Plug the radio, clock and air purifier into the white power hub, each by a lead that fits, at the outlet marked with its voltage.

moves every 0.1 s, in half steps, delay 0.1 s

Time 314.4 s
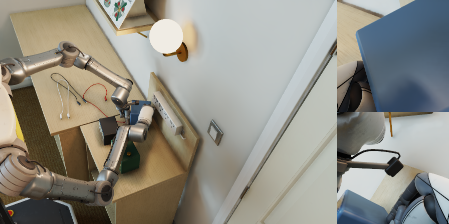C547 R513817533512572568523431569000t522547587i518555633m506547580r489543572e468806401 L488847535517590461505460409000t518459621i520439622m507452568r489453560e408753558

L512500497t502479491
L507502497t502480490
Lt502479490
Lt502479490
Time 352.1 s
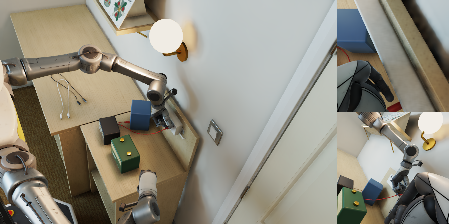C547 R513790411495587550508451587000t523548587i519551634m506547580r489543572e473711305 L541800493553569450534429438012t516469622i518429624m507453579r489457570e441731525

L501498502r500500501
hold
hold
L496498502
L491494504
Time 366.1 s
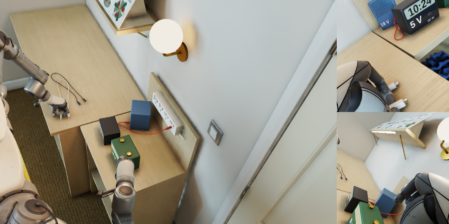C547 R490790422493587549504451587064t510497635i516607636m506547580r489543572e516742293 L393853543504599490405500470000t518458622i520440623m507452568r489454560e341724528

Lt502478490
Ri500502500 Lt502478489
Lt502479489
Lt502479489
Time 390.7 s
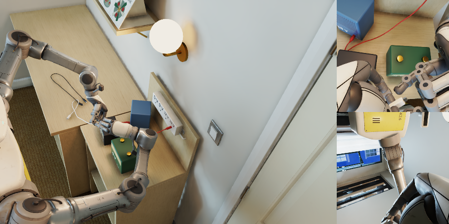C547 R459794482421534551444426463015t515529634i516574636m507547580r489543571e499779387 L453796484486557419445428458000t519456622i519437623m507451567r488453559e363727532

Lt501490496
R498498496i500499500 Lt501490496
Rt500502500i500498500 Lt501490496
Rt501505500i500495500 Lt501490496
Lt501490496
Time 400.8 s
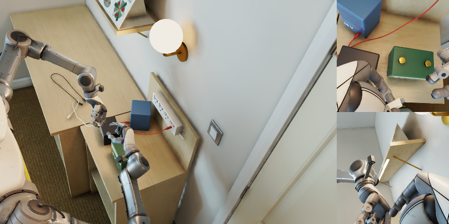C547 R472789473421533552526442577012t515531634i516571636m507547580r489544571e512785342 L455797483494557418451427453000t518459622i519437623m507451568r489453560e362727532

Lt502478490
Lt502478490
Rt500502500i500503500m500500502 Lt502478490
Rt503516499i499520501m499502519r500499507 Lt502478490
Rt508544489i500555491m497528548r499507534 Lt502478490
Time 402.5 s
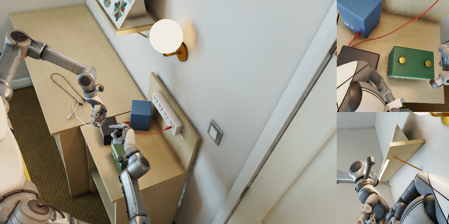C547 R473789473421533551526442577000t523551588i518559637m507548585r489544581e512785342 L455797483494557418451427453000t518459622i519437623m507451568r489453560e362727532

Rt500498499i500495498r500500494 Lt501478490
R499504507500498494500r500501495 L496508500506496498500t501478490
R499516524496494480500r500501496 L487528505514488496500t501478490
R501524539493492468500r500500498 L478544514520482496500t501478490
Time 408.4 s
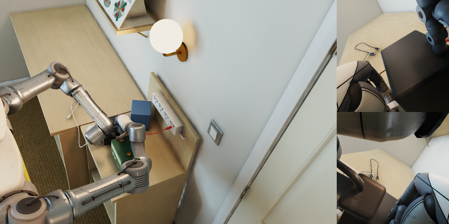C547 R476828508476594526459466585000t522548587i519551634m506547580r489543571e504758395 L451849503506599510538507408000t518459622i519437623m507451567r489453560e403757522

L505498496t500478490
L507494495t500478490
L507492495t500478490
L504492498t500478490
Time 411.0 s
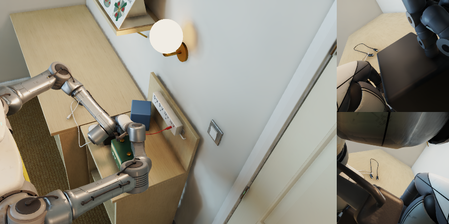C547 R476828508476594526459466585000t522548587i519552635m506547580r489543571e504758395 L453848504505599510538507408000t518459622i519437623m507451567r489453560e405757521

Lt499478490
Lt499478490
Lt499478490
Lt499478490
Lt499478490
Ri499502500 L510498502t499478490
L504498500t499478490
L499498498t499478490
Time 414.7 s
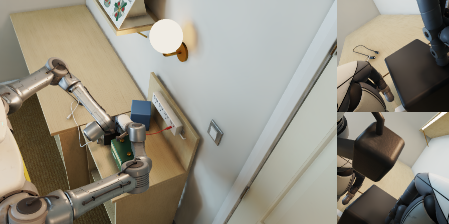C547 R476828508476593526459466585000t522548587i519552635m506547580r489543571e504758395 L451842503510599507534503406013t516470622i518429624m507453580r489456571e400752525

L471496493486528482500
L473496492486528482500
Ri499500500 L473496492486528482500
L472496495486528482500
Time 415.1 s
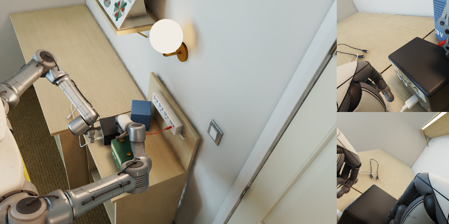C547 R476828509476594526459466585000t522548587i519551634m506547580r489543571e504758395 L445841501523597494514491401013t516470622i518429624m507453580r489456571e386747530

L472498495486526482500
L475496493488526481500
L482496494490520487500
L490498498
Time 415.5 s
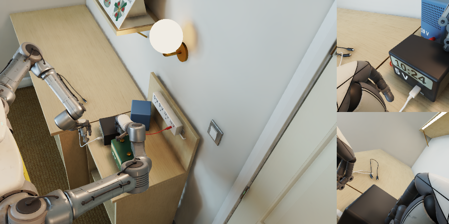C547 R476828508476594526459466585000t522548587i519551634m506547580r489543571e504758395 L440840499533592479492481402013t516470622i518429624m507453580r489456571e369741532

hold
Ri500501500
hold
R498504496 L496496510500502500500t500497500i500503500
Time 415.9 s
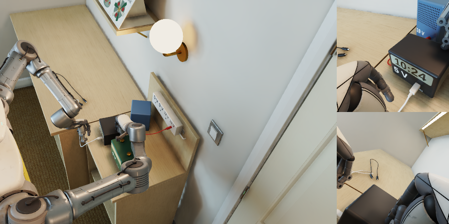C547 R476828508476594526459466585000t522548587i519551634m506547580r489543571e504758395 L439840498534591476487479403013t516470622i518429624m507453580r489456571e366740532

R498480496i500501500 L486490530503504503500t500496500i500505500
R504450490499496498500 L475484549507508506500t500499500i500502500
R511426476499488498500i500501500 L465476567509512507500t500496499i501505498m500500499r500500499
R521422457500480500500i500501500 L461472577509514507500t500499500i500501500m500500501r499500500
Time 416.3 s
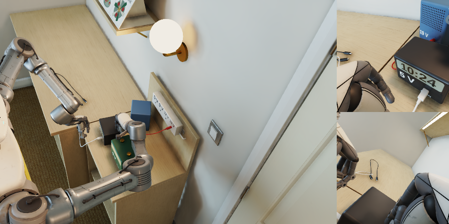C547 R477824508477594525458467585000t522547587i519550634m506547580r489543571e506753395 L436839505531592477485481403009t517467622i518432624m507453580r489456571e361735532

R530430442500470500500 L459472582509514507500t500498500i500503499m500500501r499500500
R537450432498464501500i500501500 L458476587512514508500t500494499i501506498m500500498r500500498e454450489
R542474430499462503500 L458478587512514508500t500500501i500500501m500500501r501500500
R542496430499462503500 L459482589510514509500m500500501
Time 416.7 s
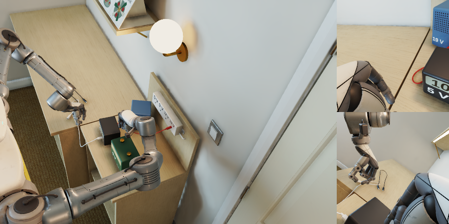C547 R482810497473594521442467575000t522547587i519549633m506547580r489543571e513741389 L427833523524595481475487404005t517465622i519435623m507453580r489456571e349724530

R540514429498462501500i500501500 L458490587510514509500
R535522438498466501500 L458500587512516508500
R527522450498472501500 L458510587513516510500
R516516467498482501500 L460518586511514511500
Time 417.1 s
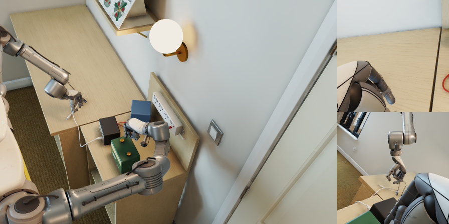C547 R491812483468594513425467557000t522547587i519549633m506547580r489543571e514742386 L418832543516598487465493407006t517465622i519433624m507453580r490456571e341717527

R507508482498490501500 L460526584510514509500
L462530579512514508500e516512506
L464530574511514506500e525514509
L470524563509512507500
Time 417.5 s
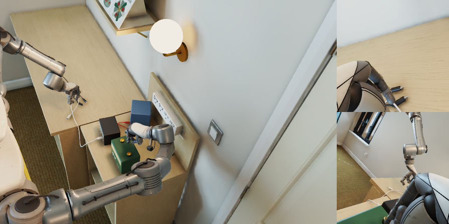C547 R493814479467594510420467551000t522547587i519549633m506547580r489543571e514744386 L409837562507599493455497411006t517465623i518433624m507453580r490456571e341719528

L477516549509508505500
L486510530505504502500
hold
hold
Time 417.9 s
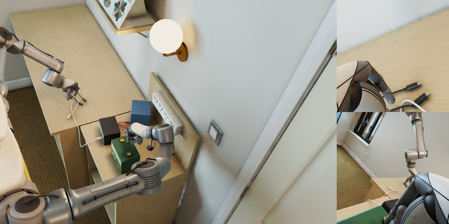C547 R493814479467594509420467551000t522547587i519549633m506547580r489543571e514744386 L404842573504600497449499414006t517465623i518433624m507453580r490456571e345721529

hold
hold
hold
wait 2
L498498494
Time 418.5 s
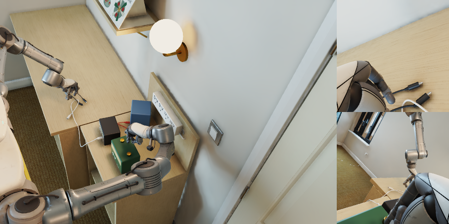C547 R493814479467594509420467551000t522547587i519549633m506547580r489543571e514744386 L404842573504600498449500414006t517465623i518433624m507453580r490456571e345721529

hold
hold
hold
L500510511503504501500
L501522523503506501500
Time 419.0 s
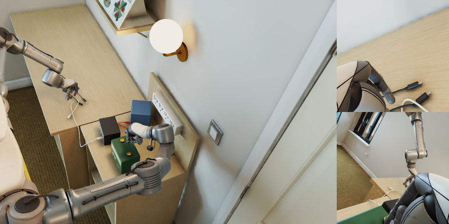C547 R493814479467594509420467551000t522547587i519549633m506547580r489543571e514744386 L404842573504600498449500414006t517465623i518433624m507453580r490456571e344721529

L502528525500506500500
L499528524500506500500
L500526515502504499500
L499522507
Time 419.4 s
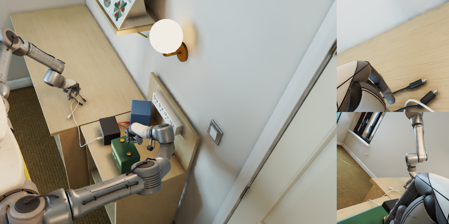C547 R493814479467594509420467551000t522547587i519549633m506547580r489543571e514744386 L404848579503600498445500416006t517465623i518433624m507453580r490456571e351725531

L498520501
L498518496
L498510496
hold
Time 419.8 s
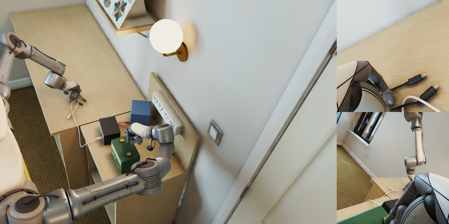C547 R493814479467594509420467551000t522547587i519549633m506547580r489543571e514744386 L404853580503600498445500417006t517465623i519433624m507453580r490456571e352730531

L498504496
hold
Lt501498500i500501501
Lt501495500i500504501
hold
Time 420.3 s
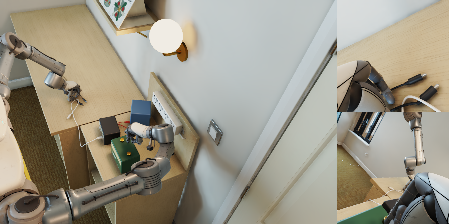C547 R493814479467594509420467551000t522547587i519549633m506547580r489543571e514744386 L405853580504600499445501417005t517465622i519434623m507453580r490456571e351730531

Lt501495500i500505500
Lt501495500i500505500
L495504493t501495500
Lt501495500i501504501
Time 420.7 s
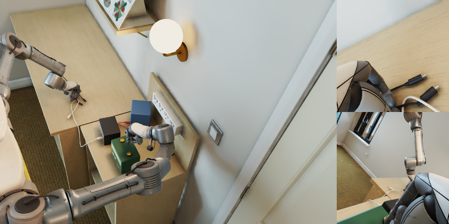C547 R493814479467594509420467551000t522547587i519549633m506547580r489543571e514744386 L405853580504600499445501417000t518459622i519439623m507453580r490456571e351730531

Lt501495500i501504501
Lt501495500
Lt501494500i500505500
Lt500498499i499501499
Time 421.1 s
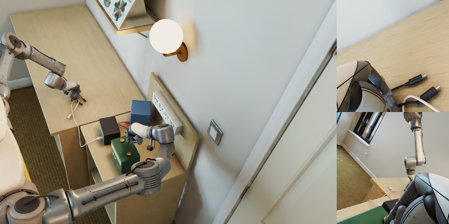C547 R493814479467594509420467551000t522547587i519549633m506547580r489543571e514744386 L404853580504600499445501417000t519456623i520441624m507453580r490456571e351730531

Lt501495498i500505498m500500499
Lt501492496i501508496m500500497r500500497
Lt501489496i502510496m500500496
Lt501490496r500500497
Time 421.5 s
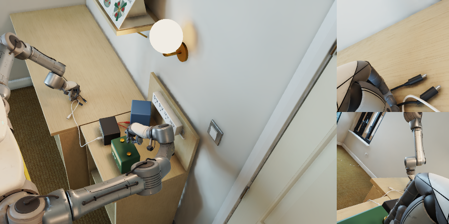C547 R493814479467594509420467551000t522547587i519549633m506547580r489543571e514744386 L405853580504600499445501417000t519455623i519441624m507453579r490456570e351730531

Lt501490496m500500497r500500497
Lt501491496m500500497r500500497
Lt501491496m500500497r500500497
Lt501491496m500500497r500500497
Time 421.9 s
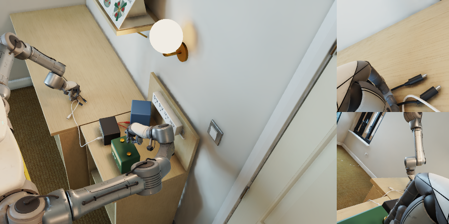C547 R493814479467594509420467551000t522547587i519549633m506547580r489543571e514744386 L404853580504600499445501417000t519454623i520441624m507453575r490456566e351730531

Lt501491496m500500497r500499497
L498496494t501491496m500500497r499499497
L498486494t501491496m500500497
L498478496t501491496m500499497r500499498
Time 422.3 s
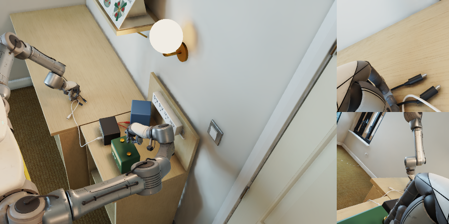C547 R493814479467594509420467551000t522547587i519549633m506547580r489543571e514744386 L404853580503600498445501417000t519454623i520441624m507453571r489455562e351730531

L498476494501500502500t501491496
L500476494t501491496m500499498r500498499
L500474494502500504500t501491496
L499468492504498509500t501491496
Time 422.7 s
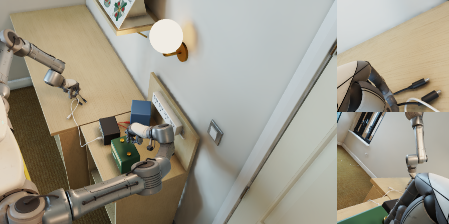C547 R493814479467594509420467551000t522547587i519549633m506547580r489543571e514744386 L404848580502600499445501417000t519454623i520442624m507452568r489454560e351726531

L497462488507496512500t501491496
L498458486508494514500t501491496
L499456487508494514500t501491496
L499456487508494514500t501491496
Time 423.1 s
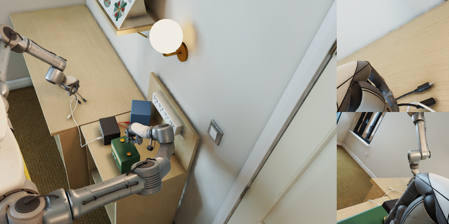C547 R493814479467594509420467551000t522547587i519549633m506547580r489543571e514744386 L404840579494600504448500415000t519454623i520442624m507452567r489453560e349720530

L499458487508496514500t501491496
L499458487509496516500t501491496
L499458487509494516500t501491496
L500460489508494514500t501491496e508484499
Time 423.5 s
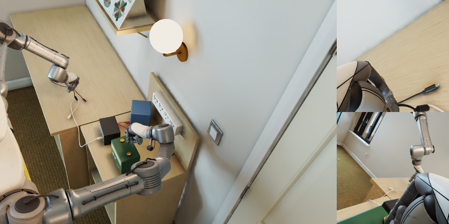C547 R493814479467594509420467551000t522547587i519549633m506547580r489543571e514744386 L403831577483598510451500413000t519454623i520442624m507452567r489453560e347714528

L498464490505496513500t501491496e513482499
L500476494503498507500t501491496e513490501
L500490496502498504500t501491496e510500502
Lt501491496
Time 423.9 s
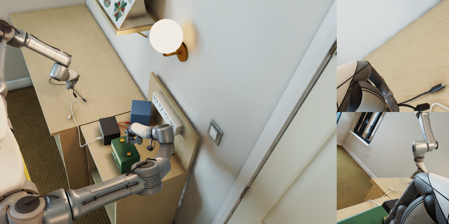C547 R493814479467594509420467551000t522547587i519549633m506547580r489543571e514744386 L403825576476596513453501412000t519454623i520441624m507452567r489453560e347711528

Lt501491496
Lt501491496
L498498496t501491496
L497500497t501491496
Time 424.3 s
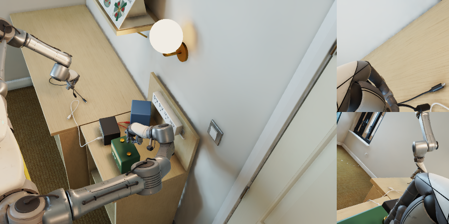C547 R493814479467594509420467551000t522547587i519549633m506547580r489543571e514744386 L403825576475596513454500411000t519454623i520441624m507452567r489453560e347711528

L481510506498500496500t501491496
L465522515497498493500t501491496
L451532523495498489500t501491496
L444536526495498487500t501491496
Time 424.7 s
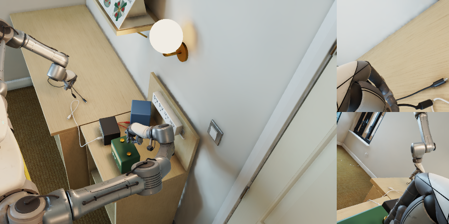C547 R493814479467594509420467551000t522547587i519549633m506547580r489543571e514744386 L398829578478597511454500411000t519454623i520441624m507452567r489453560e346712528

L441538525495496487500t501491496
L443538524495496487500t501491496
L454536519495496489500t501491496
L465534515495498489500t501491496
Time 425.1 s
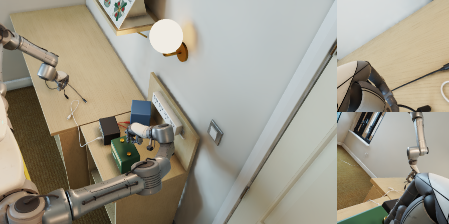C547 R493814479467594509420467551000t522547587i519549633m506547580r489543571e514744386 L386838584487599506457500410000t519454623i520442624m507452567r489453560e342716527

L474532511498498490500t501491496
L481530506498498490500t501491496
L486532504496498491500t501491496
L488532503497496493500t501491496
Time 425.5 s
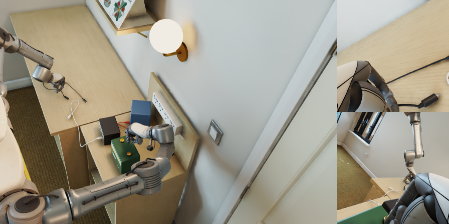C547 R493814479467594509420467551000t522547587i519549633m506547580r489543571e514744386 L381845587494600503458500409000t519454623i520442624m507452567r489453560e342721528

L488530503497496493500t501491496
L490528502499498492500t501491496
L496516500t501491496
Lt501491496
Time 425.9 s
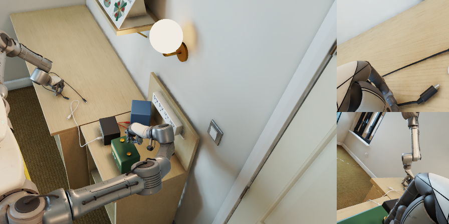C547 R493814479467594509420467551000t522547587i519549633m506547580r489543571e514744386 L380853588500600500460500408000t519454623i520442624m507452567r489453560e342727529

L498496496500500500500t501491496
Lt501491496
Lt501491496
Lt501491496
